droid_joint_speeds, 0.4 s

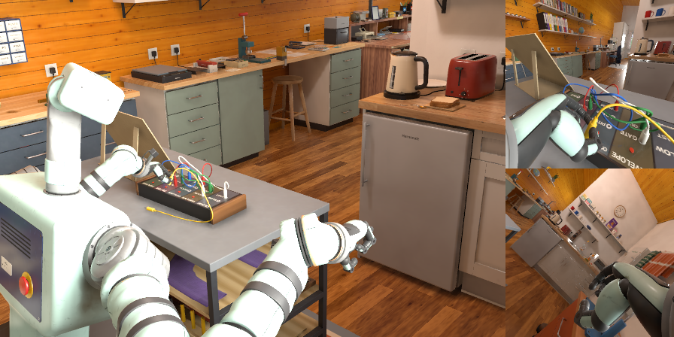R joints -47 71 72 132 90 -48 35, 389 -459 251, 50 0 -87, 87 0 50, 12, tips 14 22 90, 14 56 91, 6 37 62. L joints 25 46 10 106 52 -82 104, 597 416 101, 57 -41 -71, -58 -81 0, 2, tips 15 -28 90, 15 -47 92, 5 -38 52. Torso joints 190. Base. Camera -329 -948 748, 64 68 -35, 72 -69 -4

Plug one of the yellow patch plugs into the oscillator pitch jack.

[0.00, 0.00, 0.00, 0.00, 0.00, 0.00, 0.00, 0.84, 0.000, 0.000, 0.000, 0.000, 0.000, 0.000, 0.000, 0.000, 0.000, 0.12, -0.50, -0.06, -0.23, -1.01, 0.46, 0.41, 1.00, 0.001, -0.012, -0.007, 0.002, 0.010, -0.007, 0.000, 0.000, 0.000, 0.000, 0.000, 0.000, 0.000]
